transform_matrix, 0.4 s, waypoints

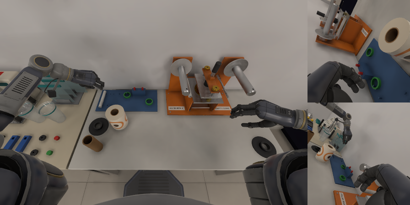R 314 -338 263, 24 41 -88, 44 77 47, 49, tips 15 15 125, 24 79 126, 6 79 125, -10 40 66, -21 39 59. L 548 317 198, 40 -4 -92, 1 100 -4, 30, tips 15 -24 124, 24 -69 125, 7 -69 125, -10 -40 66, -22 -39 59. Base. Head 0 54. Camera 105 0 671, 58 0 -81, 0 -100 0
right matrix: -0.866 0.440 0.236 0.314 0.499 0.765 0.406 -0.338 -0.002 0.470 -0.883 0.263; gripper: 0.049; thumb: 0.015 0.015 0.125; index: 0.024 0.079 0.126; middle: 0.006 0.079 0.125; ring: -0.010 0.040 0.066; little: -0.021 0.039 0.059
left matrix: -0.916 0.013 0.400 0.548 -0.005 0.999 -0.044 0.317 -0.401 -0.042 -0.915 0.198; gripper: 0.030; thumb: 0.015 -0.024 0.124; index: 0.024 -0.069 0.125; middle: 0.007 -0.069 0.125; ring: -0.010 -0.040 0.066; little: -0.022 -0.039 0.059
base: 0.000 0.000 0.000
head: 0.000 0.949

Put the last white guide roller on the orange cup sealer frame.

right matrix: -0.866 0.440 0.236 0.313 0.499 0.765 0.407 -0.338 -0.001 0.471 -0.882 0.263; thumb: 0.015 0.014 0.125; index: 0.024 0.078 0.126; middle: 0.006 0.079 0.126
left matrix: -0.956 0.014 0.292 0.577 0.002 0.999 -0.042 0.364 -0.292 -0.040 -0.955 0.062; middle: 0.007 -0.070 0.125; little: -0.021 -0.039 0.059
